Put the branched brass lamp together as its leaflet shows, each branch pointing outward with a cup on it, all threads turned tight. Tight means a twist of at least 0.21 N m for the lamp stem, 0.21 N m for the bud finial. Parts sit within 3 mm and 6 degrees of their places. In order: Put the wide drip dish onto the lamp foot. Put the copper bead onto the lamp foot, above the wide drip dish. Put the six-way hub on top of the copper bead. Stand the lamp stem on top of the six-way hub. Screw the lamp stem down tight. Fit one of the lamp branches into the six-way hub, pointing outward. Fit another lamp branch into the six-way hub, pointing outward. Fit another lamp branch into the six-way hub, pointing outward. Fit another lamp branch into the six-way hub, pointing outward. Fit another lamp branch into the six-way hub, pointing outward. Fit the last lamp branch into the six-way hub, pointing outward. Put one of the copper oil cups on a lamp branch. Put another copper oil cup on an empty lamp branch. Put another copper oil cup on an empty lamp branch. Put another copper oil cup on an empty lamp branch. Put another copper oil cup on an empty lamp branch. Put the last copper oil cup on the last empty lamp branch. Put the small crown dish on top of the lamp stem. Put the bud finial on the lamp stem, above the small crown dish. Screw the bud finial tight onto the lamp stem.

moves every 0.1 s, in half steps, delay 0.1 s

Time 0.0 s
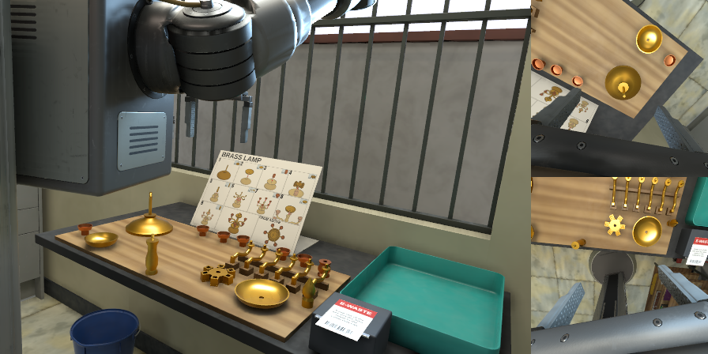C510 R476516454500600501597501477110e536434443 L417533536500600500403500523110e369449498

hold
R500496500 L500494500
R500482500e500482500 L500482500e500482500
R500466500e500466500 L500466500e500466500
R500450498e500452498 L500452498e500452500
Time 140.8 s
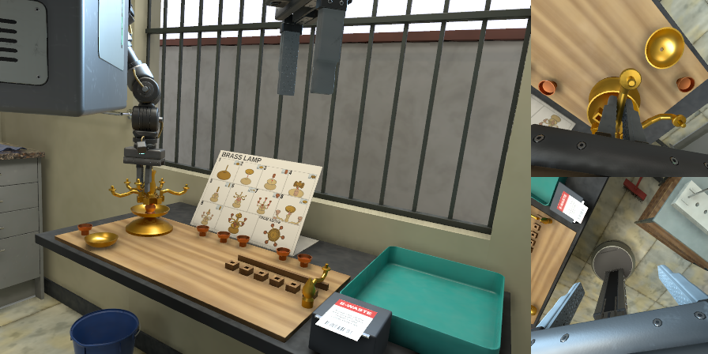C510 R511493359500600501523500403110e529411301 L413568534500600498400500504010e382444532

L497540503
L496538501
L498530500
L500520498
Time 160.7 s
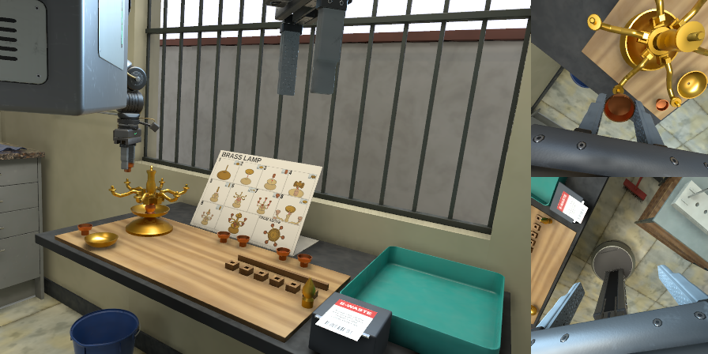C510 R511493359500600501523501403110e529411301 L389558567500600500495500400040e362456522

L499536502
L500528500
L500518498
hold
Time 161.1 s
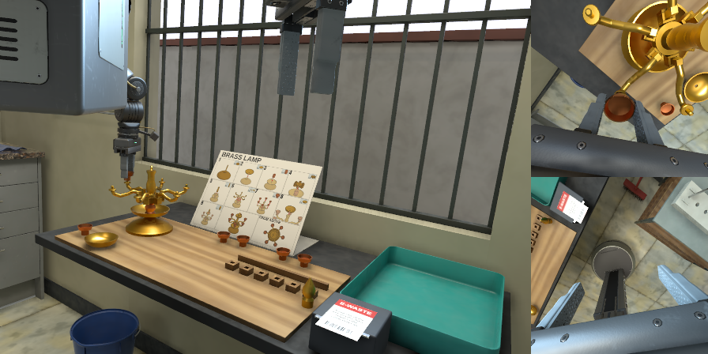C510 R511493359500600501523500403110e529411301 L388565568500600500495500400040e364460524

hold
hold
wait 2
L500502500500500500520
hold
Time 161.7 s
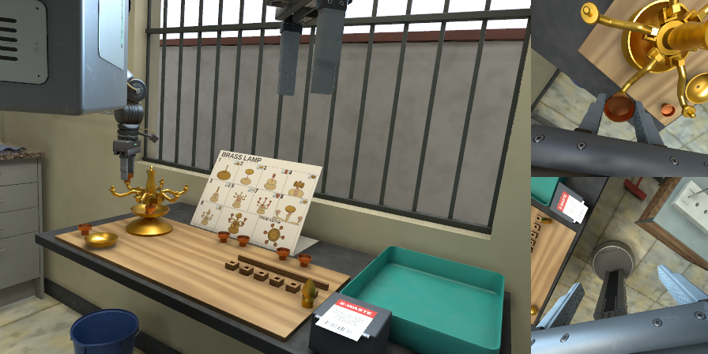C510 R511493359500600501523500403110e529411301 L388566568500600500495500400040e364460524

hold
L500500500
hold
hold
L500498498
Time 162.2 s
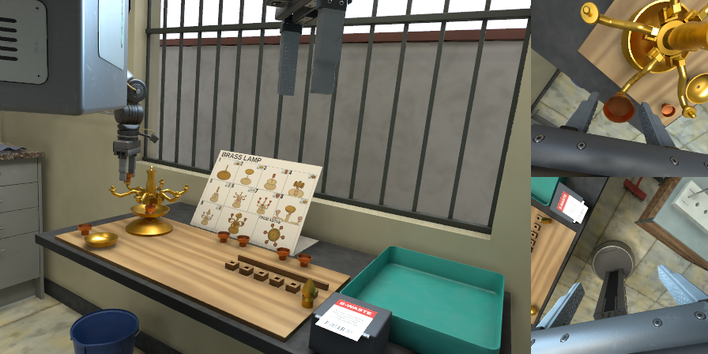C510 R511493359500600501523500403110e529411301 L388566568500600500495500400060e364460524

L500486498
L500472500
L500460500
L500454498500498500500
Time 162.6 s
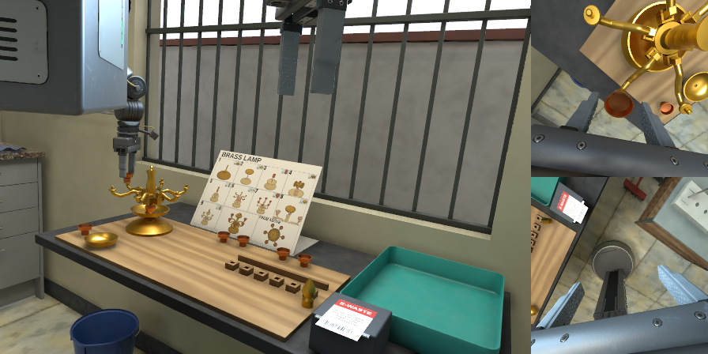C510 R511493359500600501523500403110e529411301 L388562568500600500495500400060e364459524

L495454487500490500500e473486482
L489458474500476500500
L484468461500454500500
L480478453500436500500
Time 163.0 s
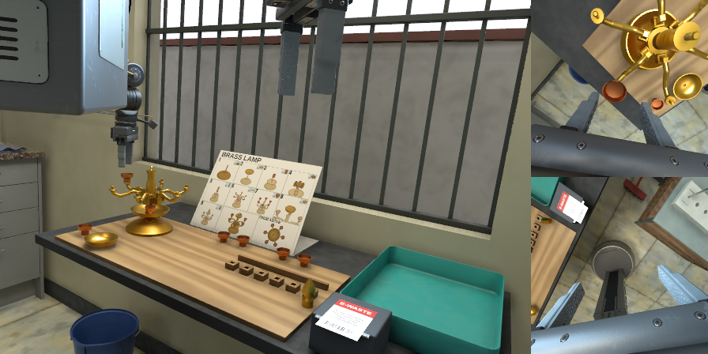C510 R511493359500600500523500403110e529411301 L387554564500600500506500400060e359456520

L479486448500420500500
L479492448500410500500e462496462
L479496448500406500500e461502460
L477502448500406498500e463506458
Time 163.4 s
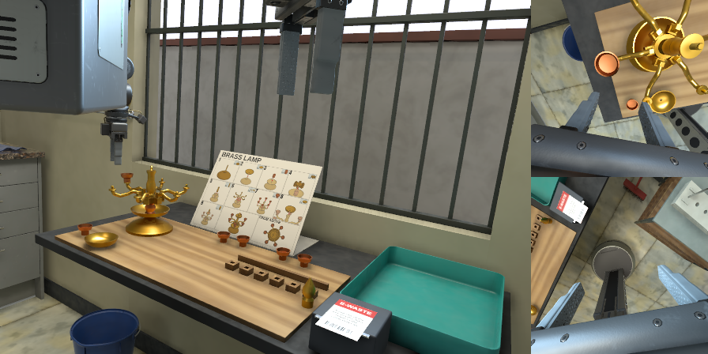C510 R511493359500600501523500403110e529411301 L382551554499600500559501419060e350455512

L479508448500406498500e466498461
L477512448500406500500
L480520452498406500500
L482524453500406500500
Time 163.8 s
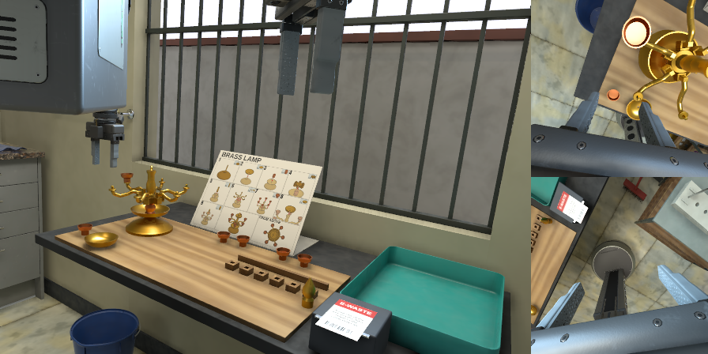C510 R511493359500600501523500403110e529411301 L378553544500600500596500472060e343455505

L483532457500406500500e478518468
L484538461500406500500e483520475
L485542467500406500500
L486544470500406500500
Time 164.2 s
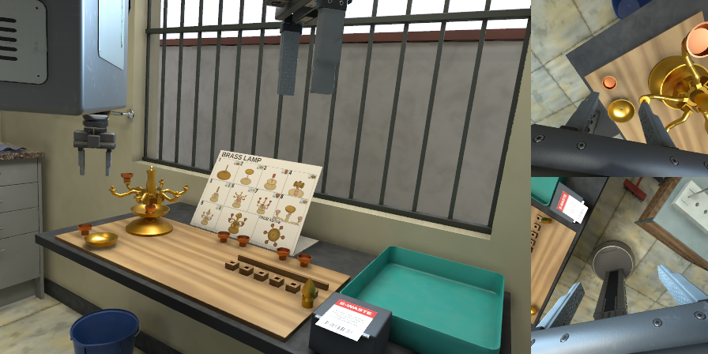C510 R511493359500600501523501403110e529411301 L375560536500600500593500536060e339459498

L490548476500406500500
L490552478500406500500e494538485
L493552481500406500500e497536488
L492554485500406500500
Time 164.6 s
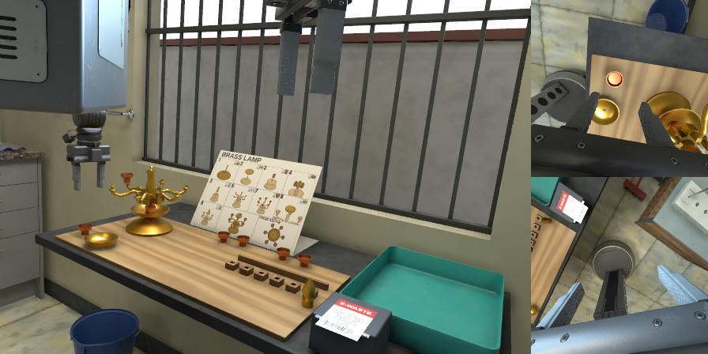C510 R511493359500600501523500403110e529411301 L372570531500600500552500586060e337467494

L495552489502412500500
L496556491500420500500e505540495
L498556492500434500500e508536500
L499552496500454500500
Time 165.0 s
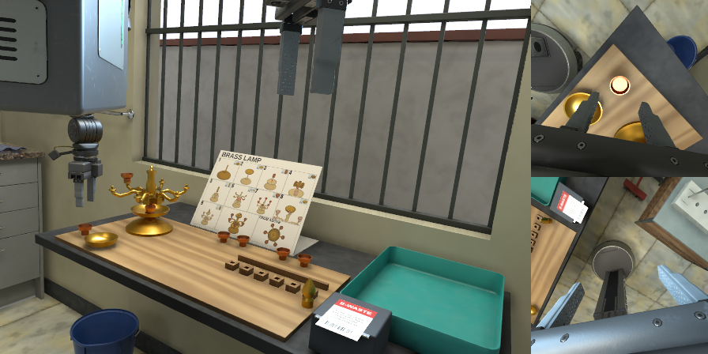C510 R511493359500600501523501403110e529411301 L371581528500600500495500600060e337476492

L501542498500474500500
L500530498
L500516500
L500506500
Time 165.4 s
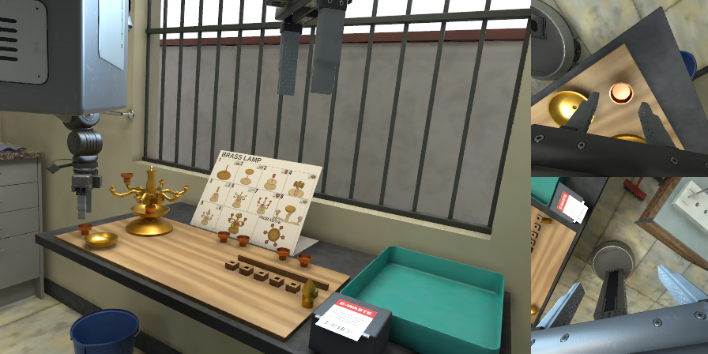C510 R511493359500600501523500403110e529411301 L371589528500600500479500598060e338482492

hold
hold
L499522502502500500500
L497544505
L497550503
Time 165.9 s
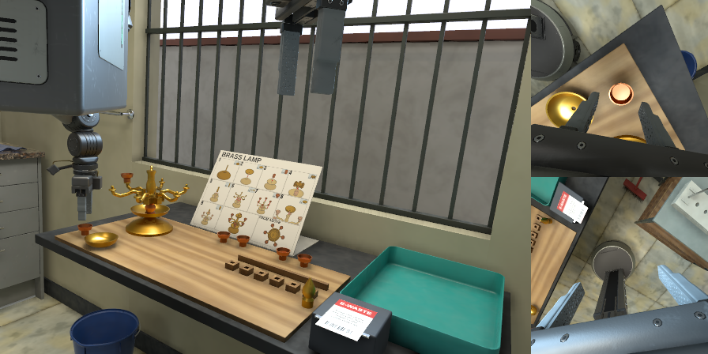C510 R511493359500600501523500403110e529411301 L371591528500600500479500598060e339484491

L499542502
L500530500
L500518500
hold
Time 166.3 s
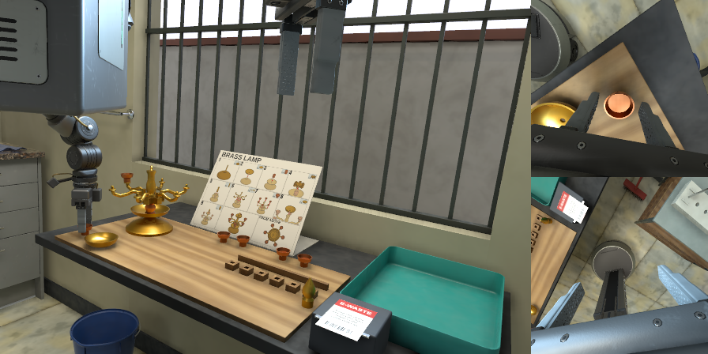C510 R511493359500600501523500403110e529411301 L371600529500600500479500598060e341490492

hold
hold
L500500500500500500460
L500500500500500500460
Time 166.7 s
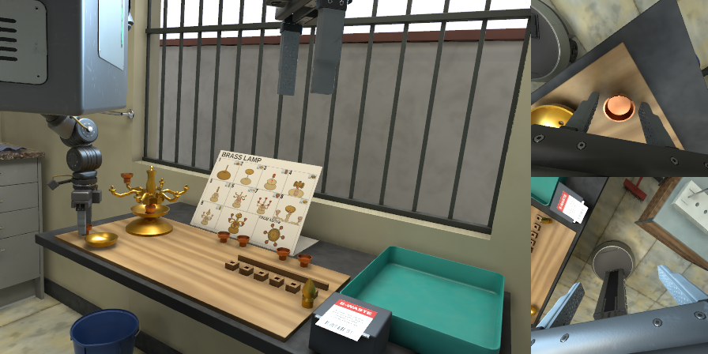C510 R511493359500600501523500403110e529411301 L371600529500600500479500598060e341491492

L500500500500500500460
L500500500500500500460
L500498500
L502484500
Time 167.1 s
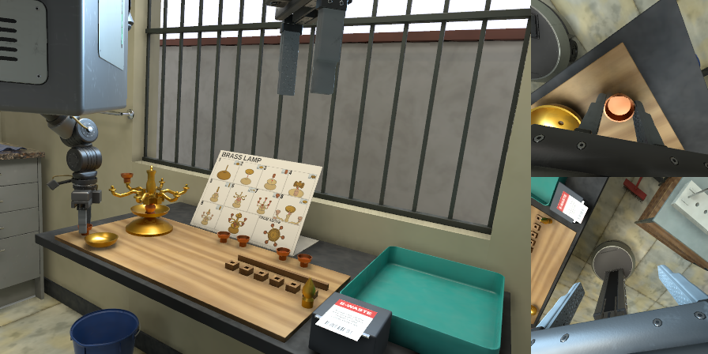C510 R511493359500600501523500403110e529411301 L371600529500600500479500598040e341491492

L502466500
L500444500
L502430500
L507406504e483436504
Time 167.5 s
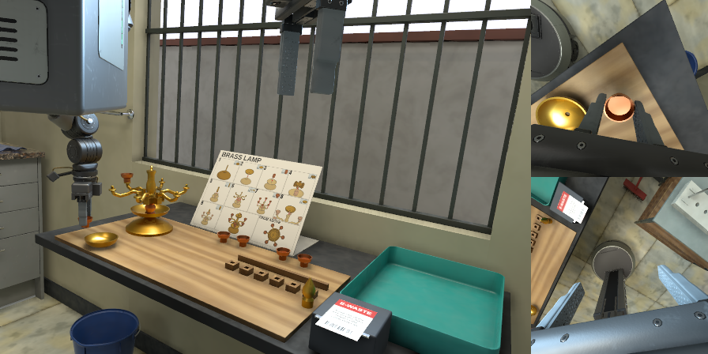C510 R511493359500600500523500403110e529411301 L371593529500600501479499598040e340486492

L516386508e485428508
L529376516
L538378519e507408535
L545396524e517408545
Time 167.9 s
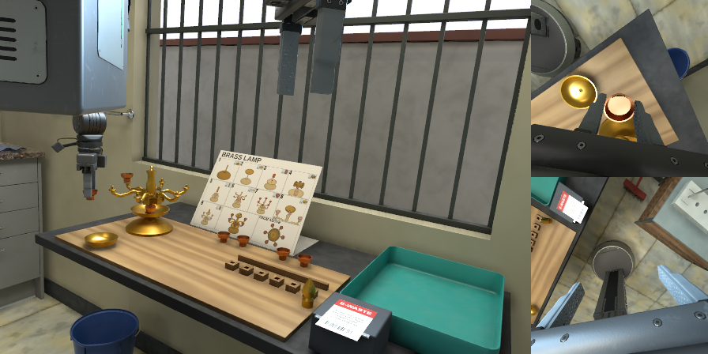C510 R511493359500600501523500403110e529411301 L375570531500600501479499598040e337472493

L550418527e523430544
L550446527
L546470526
L531496517
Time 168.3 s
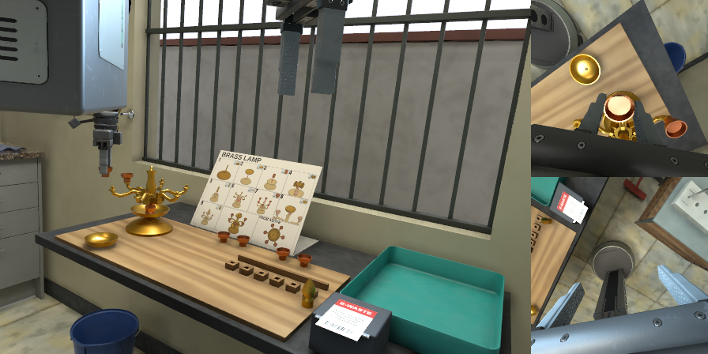C510 R511493359500600501523500403110e529411301 L384555536500600500479500598040e341458502

L515512509
L503514503
L500506500
hold
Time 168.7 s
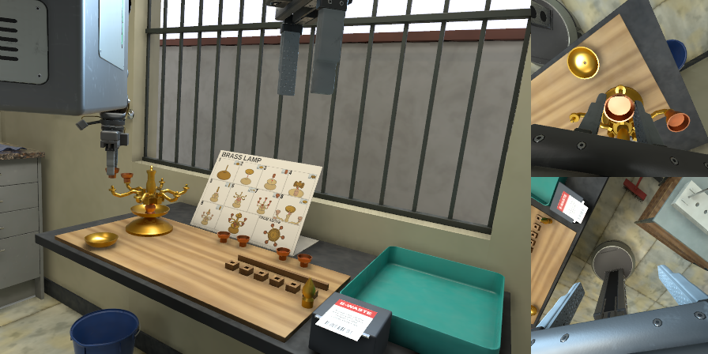C510 R511493359500600501523500403110e529411301 L387557538500600500479500598040e344459506

hold
hold
L500514502
L499530504
L499540504
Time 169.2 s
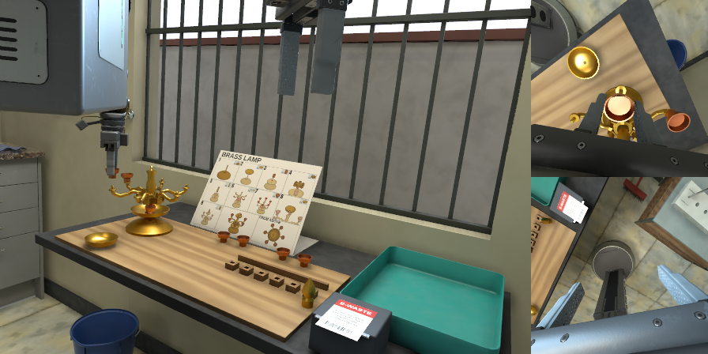C510 R511493359500600501523500403110e529411301 L387557538500600500479500598040e344459506

L499538502
L500528500502500500500
L500518500
hold
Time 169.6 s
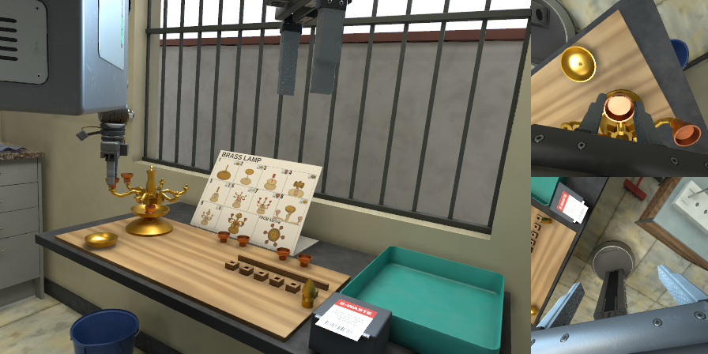C510 R511493359500600501523500403110e529411301 L387565538500600500479500598040e346463507

hold
hold
hold
hold
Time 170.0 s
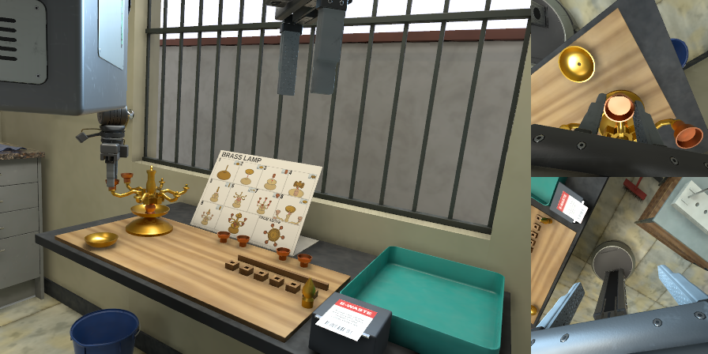C510 R511493359500600501523501403110e529411301 L387566538500600501479499598040e346463507

L500502500500500500520
hold
hold
hold
hold
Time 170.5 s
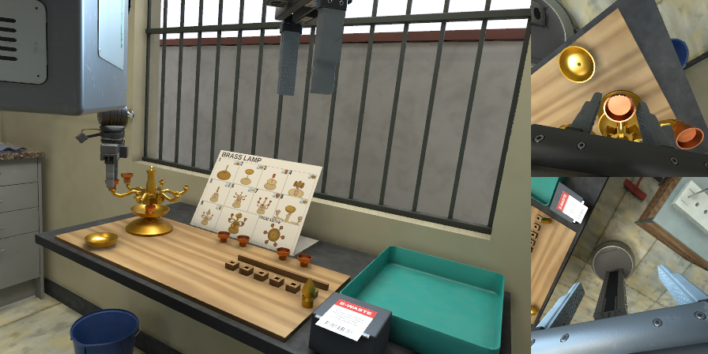C510 R511493359500600501523500403110e529411301 L387566538500600501479499598059e346464507

hold
L500496498
L500486498e497496497
L500472498e497490497
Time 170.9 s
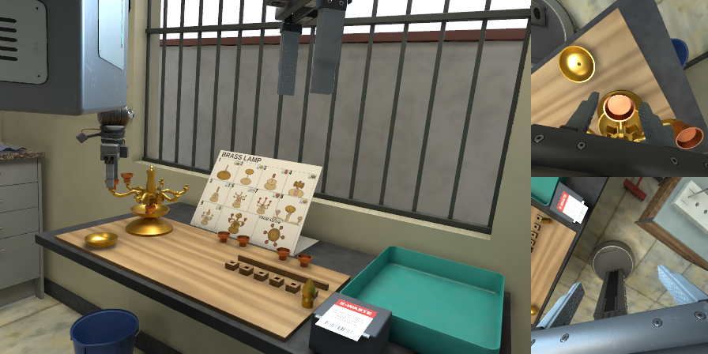C510 R511493359500600501523500403110e529411301 L387565538500600501479499598060e346463507

L500460500e495480495
L503454497e495476495
L519458487e500478502
L542466477e512488516
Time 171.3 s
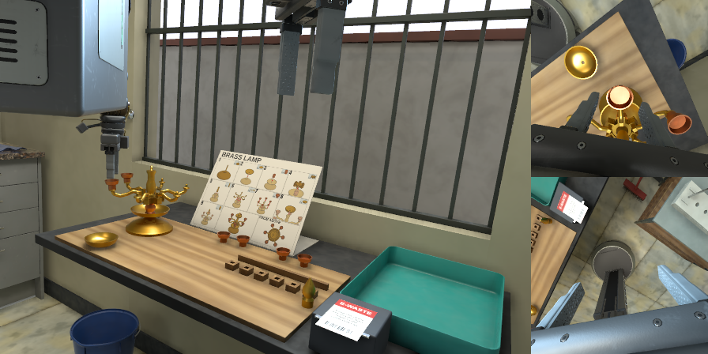C510 R511493359500600501523500403110e529411301 L388558538500600501479499598060e344460506

L577478470e532494537
L605490465e562488565
L626502468e589492585
L633510473498500500500e607504591
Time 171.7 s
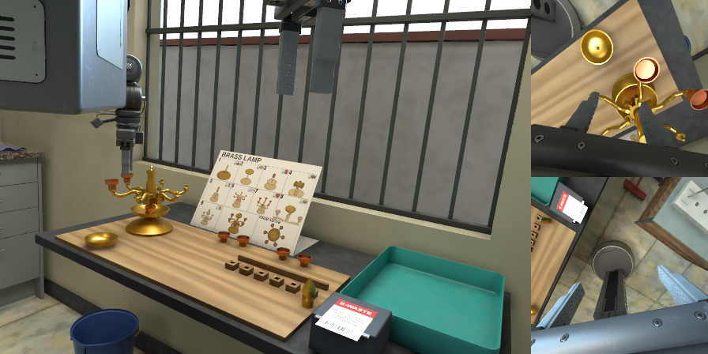C510 R510493359500600501523500403110e529411301 L404554532500600501479499598060e350457512

L637516480e623514589
L637520488e633516580
L635526495e645516569
L632532502
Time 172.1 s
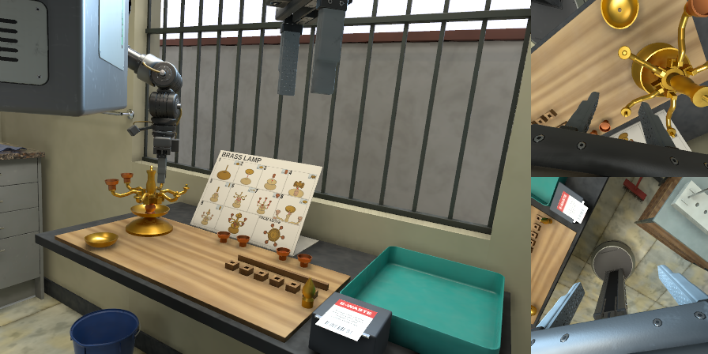C510 R511493359500600501523500403110e529411301 L431557528500600501479499598060e374459530

L632542508
L630550515
L621558523
L608566527
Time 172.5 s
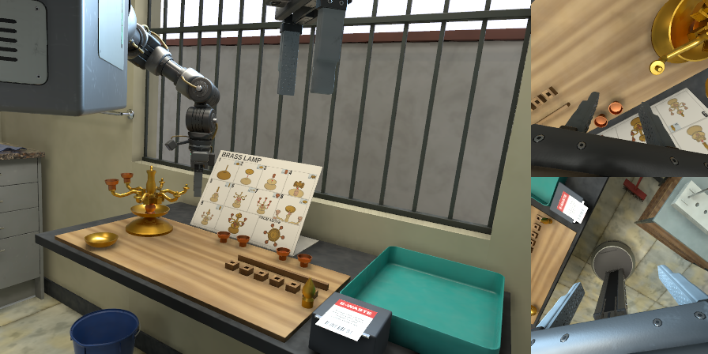C510 R511493359500600501523500403110e529411301 L458566530500600500479500598060e405462539

L585572526e611528497
L562572524e591528492
L538566519
L520558514
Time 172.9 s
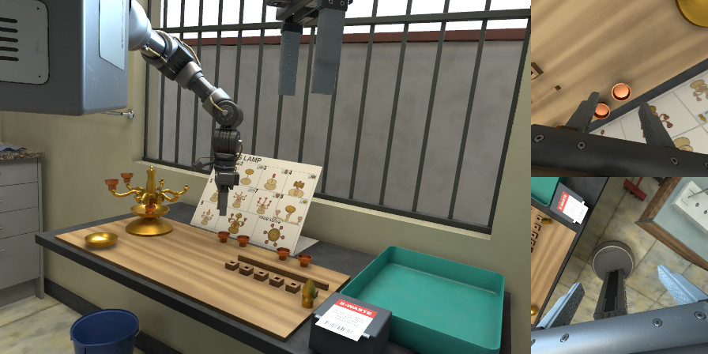C510 R511493359500600501523500403110e529411301 L474581535500600500479500598060e428468539

L508544508500500498500
L503530503
L500514502
L498504500
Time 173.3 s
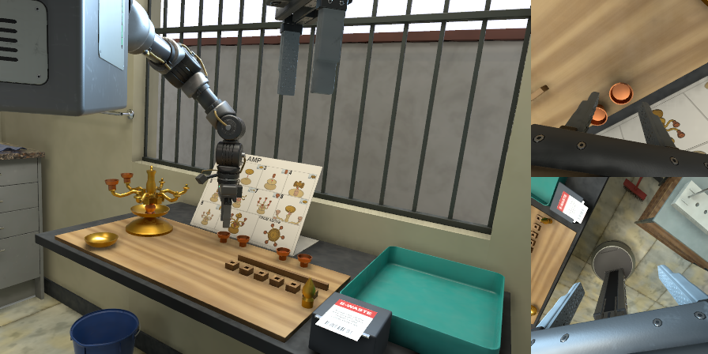C510 R511493359500600501523500403110e529411301 L476589536500600500479500598060e435473537

hold
hold
hold
L500522502
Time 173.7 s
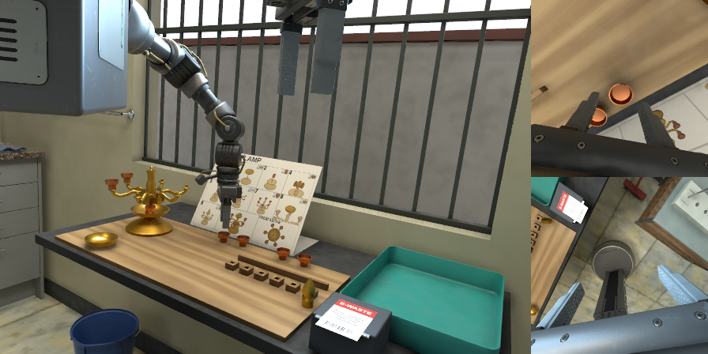C510 R511493359500600501523500403110e529411301 L476589536500600500479500598060e435473537

L499544504
L499552504500500502500
L500542502
L500528500
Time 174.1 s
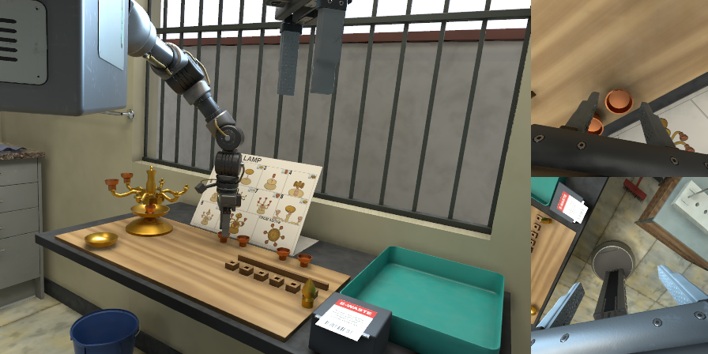C510 R511493359500600501523500403110e529411301 L476597537500600500479500598060e438477536

L498518499
L500508500
hold
hold
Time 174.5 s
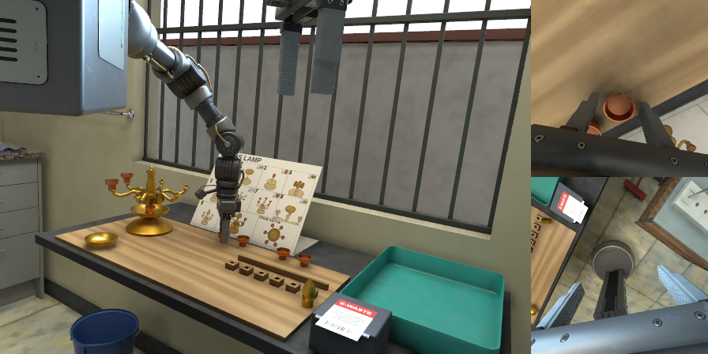C510 R511493359500600501523500403110e529411301 L476601537500600500479500598060e440480535

hold
L500498500500500500460
L500498500500500500460
L500500500500500500460
L500500498500500500460
L500500498500500500460
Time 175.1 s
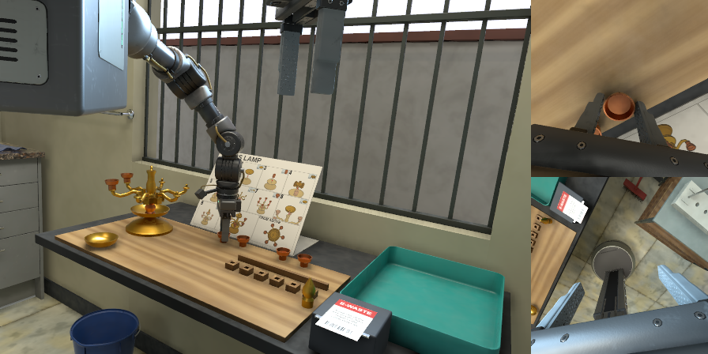C510 R511493359500600501523500403110e529411301 L476600537500600500479500598040e440480535

hold
L500492500
L500476500
L492456502
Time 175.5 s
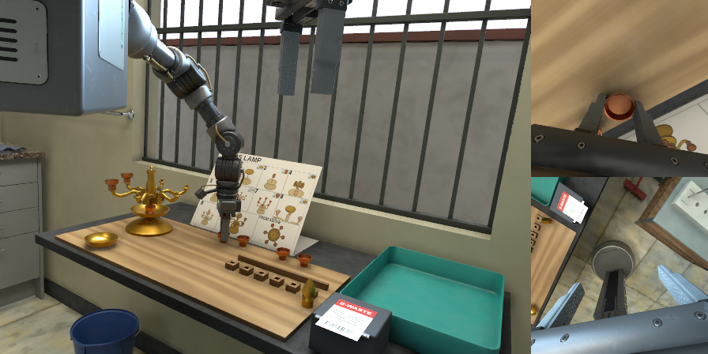C510 R511493359500600501523500403110e529411301 L476600537500600500479500598040e439480535

L480442501e461456516
L458430504e439448519
L431422511
L407416523
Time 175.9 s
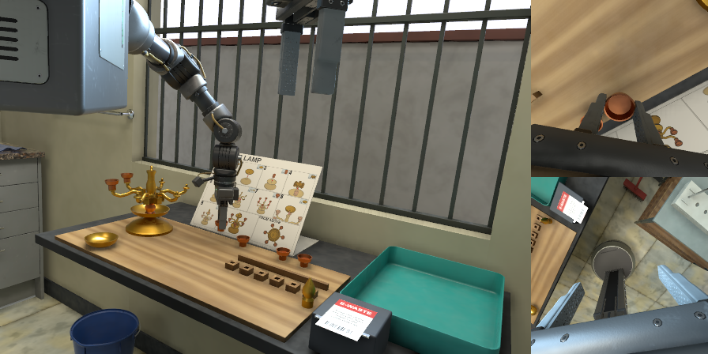C510 R511493359500600501523500403110e529411301 L472589537500600500479500598040e432472538

L395418535
L392420546
L393426551
L394430562
